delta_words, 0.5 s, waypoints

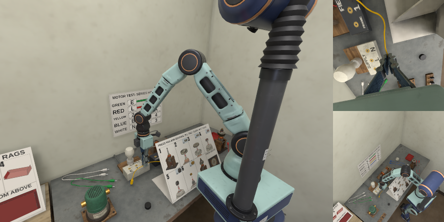R -113 559 688, 1 100 0, 63 -1 -78, 2. Base. Camera 671, 1 34 94, 100 -2 0

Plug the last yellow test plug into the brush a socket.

R right 45 down 68 away 38 tipaway 0 close 2 B500500500
